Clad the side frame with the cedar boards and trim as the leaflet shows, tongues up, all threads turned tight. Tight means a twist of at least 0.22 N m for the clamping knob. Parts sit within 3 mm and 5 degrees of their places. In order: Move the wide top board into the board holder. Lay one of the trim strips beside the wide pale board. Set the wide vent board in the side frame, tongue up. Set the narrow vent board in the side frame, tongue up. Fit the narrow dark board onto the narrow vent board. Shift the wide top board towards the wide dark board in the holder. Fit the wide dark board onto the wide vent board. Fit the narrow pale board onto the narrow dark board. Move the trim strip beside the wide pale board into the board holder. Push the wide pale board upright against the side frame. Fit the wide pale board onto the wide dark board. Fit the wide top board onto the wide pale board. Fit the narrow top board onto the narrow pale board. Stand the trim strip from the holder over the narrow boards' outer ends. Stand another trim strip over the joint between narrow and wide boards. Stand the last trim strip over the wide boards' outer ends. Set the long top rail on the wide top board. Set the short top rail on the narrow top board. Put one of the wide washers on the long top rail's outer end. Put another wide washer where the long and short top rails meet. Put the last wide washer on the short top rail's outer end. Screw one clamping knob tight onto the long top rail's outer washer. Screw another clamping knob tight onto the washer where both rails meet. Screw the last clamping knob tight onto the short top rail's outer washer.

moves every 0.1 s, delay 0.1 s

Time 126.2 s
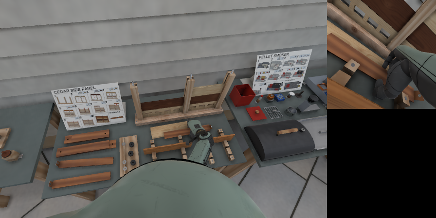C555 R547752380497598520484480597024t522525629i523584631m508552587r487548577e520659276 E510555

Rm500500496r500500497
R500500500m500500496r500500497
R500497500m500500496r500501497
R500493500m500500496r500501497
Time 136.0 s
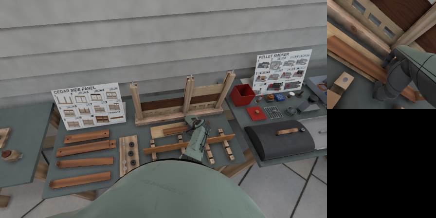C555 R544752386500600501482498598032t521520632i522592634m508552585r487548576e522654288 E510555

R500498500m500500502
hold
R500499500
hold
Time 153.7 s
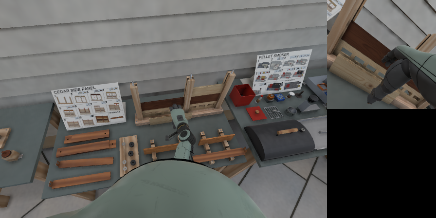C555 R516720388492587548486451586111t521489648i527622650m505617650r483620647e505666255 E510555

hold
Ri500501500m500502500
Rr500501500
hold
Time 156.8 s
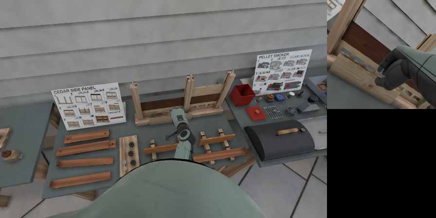C555 R515720389492587548485451586018t520538649i527575650m505575650r484576645e505666257 E510555

R493508530499497498500
R494513522499498499500
R498515508
R500511500
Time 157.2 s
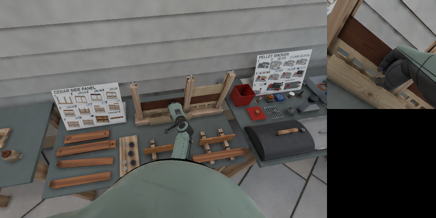C555 R513723400492588546481453586018t520538648i527575650m505575650r484576645e508663268 E510555

hold
hold
hold
R500511500
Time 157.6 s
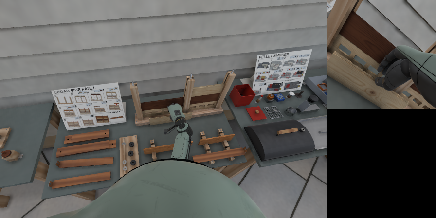C555 R513726400492588547481453586018t520538648i527575650m505575650r484576645e508663269 E510555

R500522499
R500524498
R500521498
R500513499
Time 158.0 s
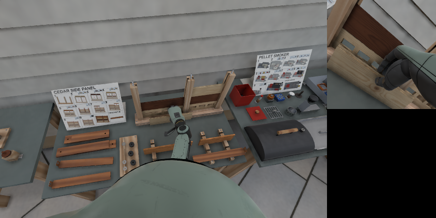C555 R513733400492588547481453586018t520538648i527575650m505575650r484576645e508662272 E510555

hold
hold
R500500499
Rt500501500i500498500m500498500r500499500
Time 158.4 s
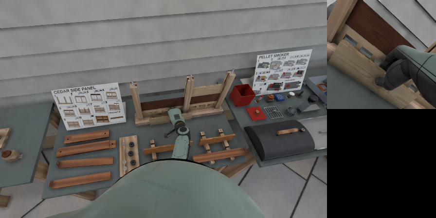C555 R513736400492588547481453586018t520538648i527575650m505575650r484576645e509662273 E510555

Rt500504500i500495500m500495500r500495500
R500499501500499501500i500494500m500495500
Rt500504500i500494500m500495500r500495500
R500500500500500499500t500504500i500494500m500495500r500495500
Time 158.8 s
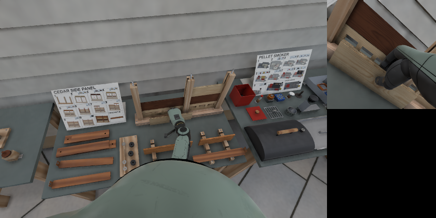C555 R513736400491588547481453586010t520541649i527570650m505570650r484571645e509662274 E510555

Rt500499500i500499500m500495500r500495500
R500500500500500501500t500501500i500497499m500499500r500495500
R500501500500500501500t500505498i500496498m500500499r500499500
Rt501510497i499494498m500500499r500499500
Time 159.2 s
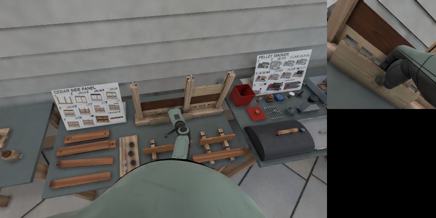C555 R513736400491588547481453586008t520540649i527568650m505566650r484567646e509662274 E510555

R500500500500501499500t501512496i499494498m500498498r500498499
Rt501510497
R499499500500500500500
hold
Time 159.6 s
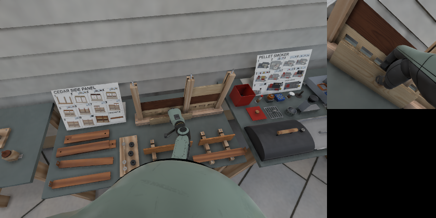C555 R513736399492588546481453586005t520542648i527567650m505567649r483567646e509662273 E510555

R500500501
hold
hold
R502497492
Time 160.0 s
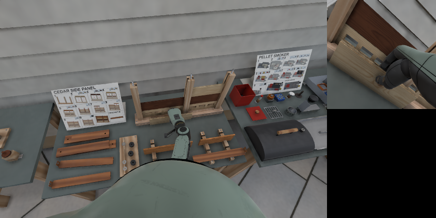C555 R513736400492588546481453586005t520542648i527567650m505567649r483567646e509662274 E510555

R503494485
R503492481
R503491481
R503493481
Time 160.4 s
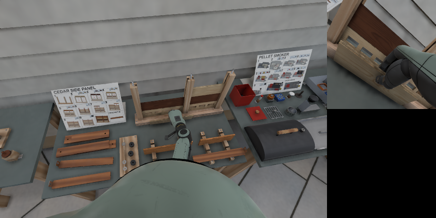C555 R514734393492588546481453586004t520543648i527566650m505566649r484566645e507664264 E510555

R503494484
R501497491
hold
R500500500
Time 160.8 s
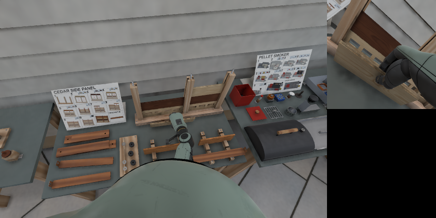C555 R515732388492588546481453586004t520543648i527566650m505566649r484566645e506665259 E510555

hold
R500498500
R499488500499500500500
R497475499497499500500
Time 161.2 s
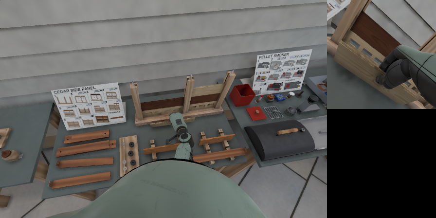C555 R515731388492588546481453586004t520543648i527566650m505566649r484566645e506665258 E510555

R495465500495499499500t500509497m500499500
R494458501494500499500
R493453503494500499500
R493451504494500499500
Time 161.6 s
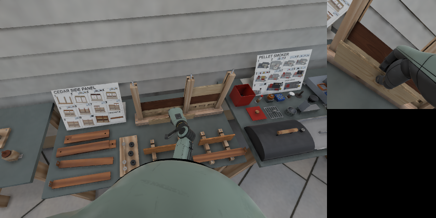C555 R513717388493591541480459589004t520543648i527566650m505566649r484566645e505666257 E510555

R493449505493500500500
R492448506493499500500
R492449507493499499500
R491449507493500499500
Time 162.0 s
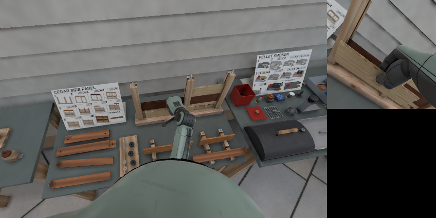C555 R510695389494595531480468593004t520543648i527566650m505566649r484566645e505665261 E510555

R491448507493500500500
R491449506493499500500
R491449506493499499500
R491449507493499499500
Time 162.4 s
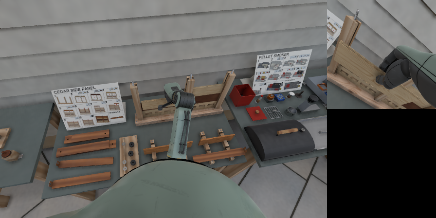C555 R506673391495597522479478595004t520543648i527566650m505566649r484566645e507661275 E510555

R491449510493499499500
R491449513493499499500
R491451518493499499500
R491454523493499499500
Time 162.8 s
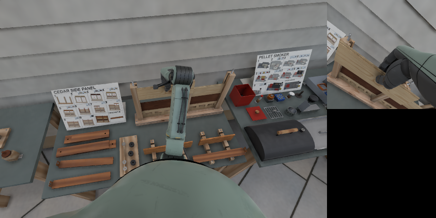C555 R503651395496599512479488597004t520543648i527566650m505566649r484566645e508653294 E510555

R492461529493500499500
R492469534494500500500
R494487528
R498506516499500500500r501498499
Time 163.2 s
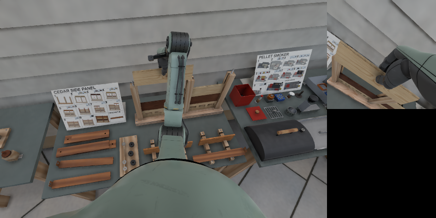C555 R499634407497600501478499598004t520543648i527566650m505566649r484566645e507636316 E510555

R500512506
R500506501
hold
hold
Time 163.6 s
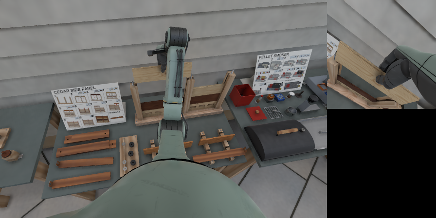C555 R498636411497600499478500598004t520543648i527566650m505566649r484565645e507635318 E510555

R500501500503500500500
R501502499506499501500
R501503497508499502500
R501503497509500503500
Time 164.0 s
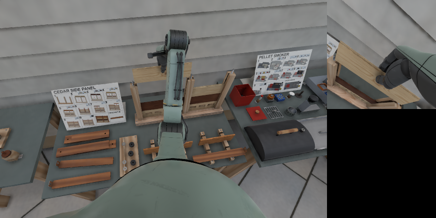C555 R499637411496600506477494597004t520543648i527566650m505566649r484565645e507639313 E510555

R501503498508500503500
R500502499506500502500t499508498m500500501r500499500
hold
R500500500
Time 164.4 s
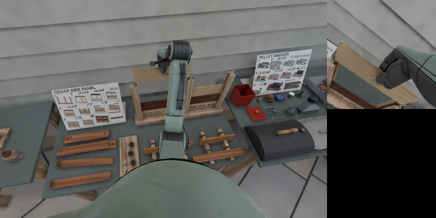C555 R498638411493598516478483596004t520543648i527566650m505567650r484565645e508643309 E510555

Rt500509497i500494498m500498499r500498499
hold
hold
R500500500500500499500
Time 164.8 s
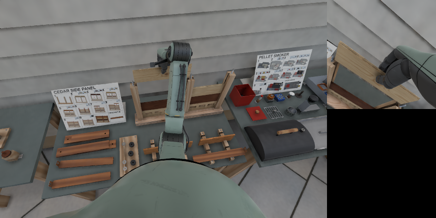C555 R499638411493598516478483596004t519543648i527566650m505566650r484565645e508643309 E510555

R499501500499500498500
R499502500498501498500
R499502501498501497500
R500502501498501497500
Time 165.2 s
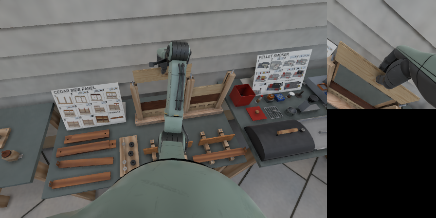C555 R498639411496599514478485596004t519543648i527566650m505566650r484565645e507642309 E510555

R500503500
R500507500
R500511500
R498508499
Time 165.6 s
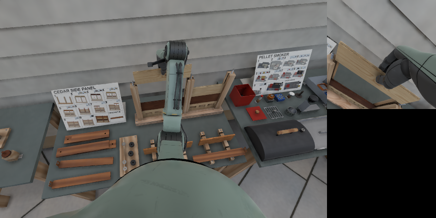C555 R498641411498599513478487597004t519543648i527566650m505566650r484565645e506643309 E510555

R496504499
R498502500500500501500
R501503500499500502500
R502505500
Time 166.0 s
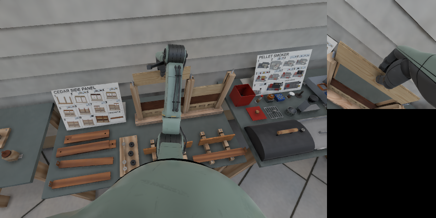C555 R498644411497599513479487597004t519543648i527566650m505566650r484565645e506644308 E510555

R502506500500500501500
R501510500
R500513500
R500509500
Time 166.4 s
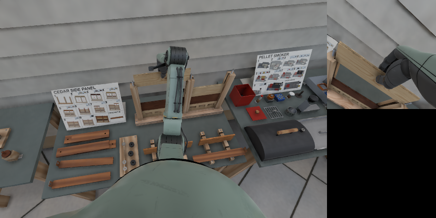C555 R498647411496599512479487597004t519543648i527566650m505566650r484565645e506645306 E510555

hold
hold
R500512500
R500527500
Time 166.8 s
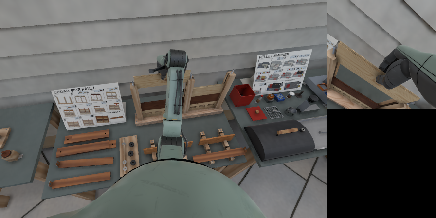C555 R498649411496599512479487597004t519543648i527566650m505566650r484565645e506646305 E510555

R500541500500500501500
R500549500
R501552500
R501549500
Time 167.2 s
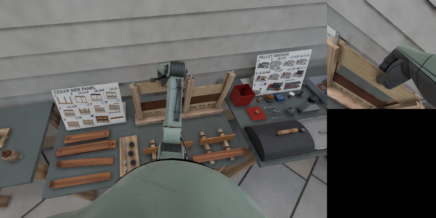C555 R498665411495599512479487597004t519543648i527566650m505566650r484565645e506650299 E510555

R500537500t501509498r500499500
R500524499
R500515500
R500512500
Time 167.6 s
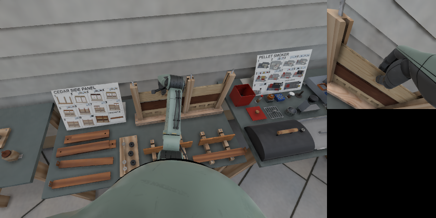C555 R498682411495599512479487597004t519543648i527566650m505566650r484565645e506653294 E510555

hold
R500502500
hold
hold
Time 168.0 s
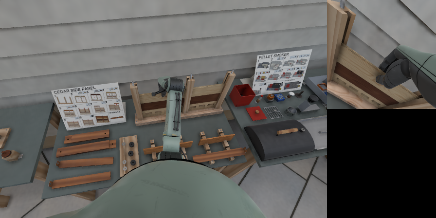C555 R498685411495599512479487597005t519542649i527567650m505566650r484565645e505654293 E510555

Rt501505499i500497499m500499500
R500501500t499500500i500499500m500499500r500499500
Rt500499500i500501500m500501500r500501500
hold
Rt500499500i500501500m500502500r500502500
Ri500502500m500502500r500502500
Rt500495500i500506500m500505500r500506500
Rt500493500i500508500m500509500r500510500
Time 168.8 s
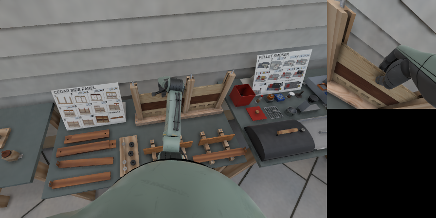C555 R498685411495599512479487597009t519541649i527569650m505568650r484568645e505654293 E510555

Rt500495500i500507500
R500498500t500498500
R500487500
R501475499
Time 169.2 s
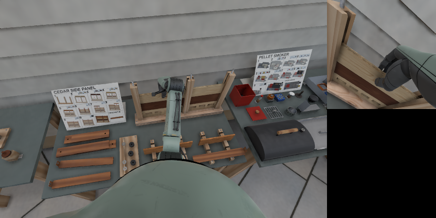C555 R498683411495599512479487597022t519535649i527577650m505577650r484577645e506654293 E510555

R508471488
R518476476
R526493467
R531511462
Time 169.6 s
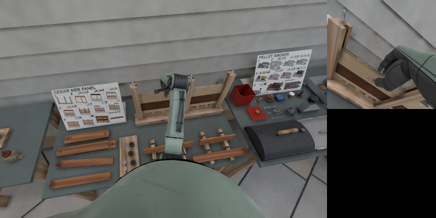C555 R505674402495599513479486597023t519535649i527577650m505577650r484577645e508656288 E510555

R532522461
R532526462
R531528462
R529528463
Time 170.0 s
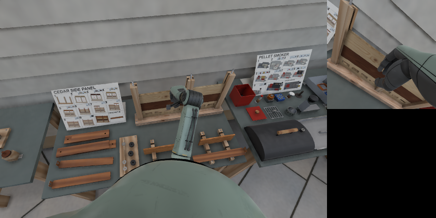C555 R517683387494599513479486597023t519535649i527577650m505577650r484577645e510661276 E510555

R524523470
R518517479
R510509489
hold
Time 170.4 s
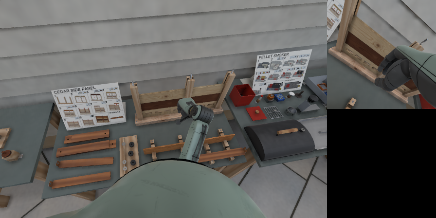C555 R527692375494599513479486597023t519535649i527577650m505577650r484577645e509664264 E510555

hold
hold
hold
B500500505
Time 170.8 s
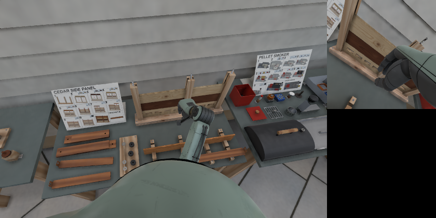C555 R527692375495599512479487597023t519535649i527577650m505577650r484577645e510664264 E510555

B500500513
B500500524
R499500500 B500500534
R498500500 B500500543
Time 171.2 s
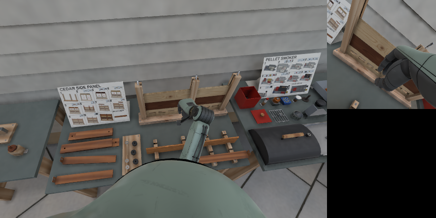C555 R527692375495599512479487597023t519535649i527577650m505577650r484577645e510664264 E510555

B500500550
R499500500500499500500 B500500555
B500500559
B500500562
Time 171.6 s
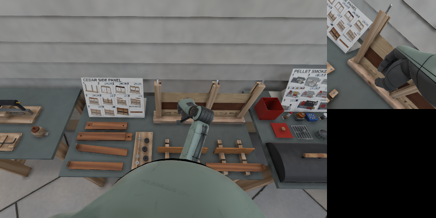C555 R526692375494599512478487597023t519535649i527577650m505577650r484577645e510664264 E510555

B500500563
B500500562
B500500559
B500500555
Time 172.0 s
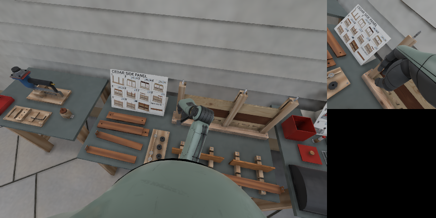C555 R526692375495599512478487597023t519535649i527577650m505577650r484577645e511664264 E510555

B500500549
B500500542
B500500533
R501500500 B500500523
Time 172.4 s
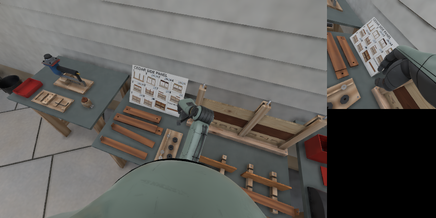C555 R527692375495599512478487597023t519535649i527577650m505577650r484577645e510664264 E510555

B500500513
R502500500
hold
hold
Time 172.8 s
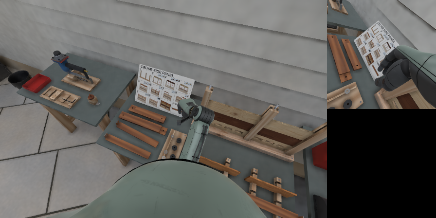C555 R527692375495599512478487597023t519535649i527577650m505577650r484577645e510664264 E510555

hold
hold
E494501
E473504
E442509
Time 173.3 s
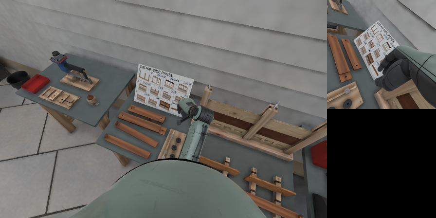C555 R525692376494599512477487596023t519535649i527577650m505577650r484577645e509664264 E510555

E412514
E395517
E398516
E421512
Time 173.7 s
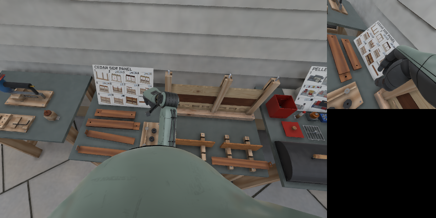C558 R472691376490599509444487582023t519535649i527577650m505577650r484577645e497663267 E489558

hold
hold
hold
hold
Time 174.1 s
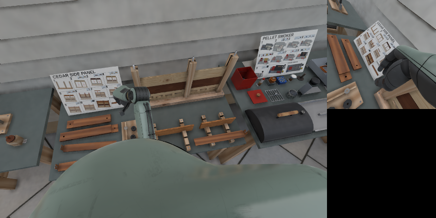C560 R442691368489599507428487568023t519535649i527577650m505577650r484577645e490662266 E477560

hold
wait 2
R511503496500503499500
R524507492499506499500
R536510489499509499500
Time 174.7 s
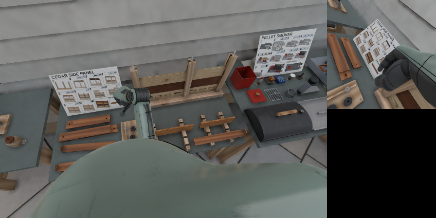C560 R445692366490599507430488570023t519535649i527577650m505577650r484577645e490663264 E476560

R544512486499511498500
R548513485498512497500
R548514486498512497500
R547514486498512498500
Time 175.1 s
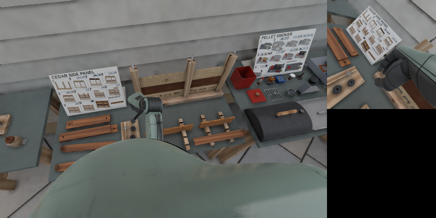C560 R464697360493600506442491581023t519535649i527577650m505577650r484577645e493664254 E476560

R548514485498513498500
R549514485497513497500
R548514486497512497500
R547516486497512497500
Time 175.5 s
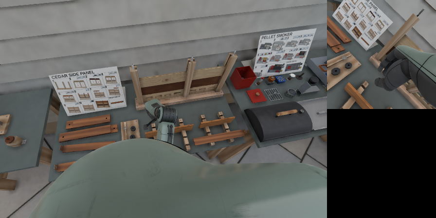C560 R485703354496600504458495591023t519535649i527577650m505577650r484577645e494665244 E476560

R547518486498512497500
R543524487498511498500
R537528489498509498500
R523528493498506498500
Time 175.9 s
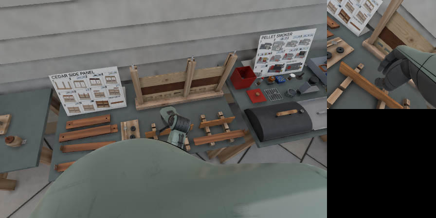C560 R505712348499600501474499597023t519535649i527577650m505577650r484577645e492665238 E476560

R509525498
R501515500
hold
hold
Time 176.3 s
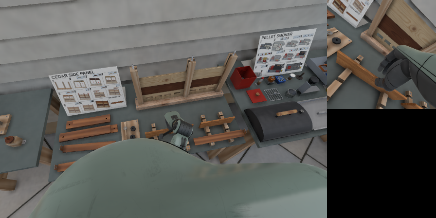C560 R509721346500600500478500597023t519535649i527577650m505577650r484577645e491665237 E476560

hold
R500511501t500505500i500496500m500496500r500496500
R500522501t500506500i500495500m500495500r500495500
R500524500t500506500i500494500m500495500r500495500
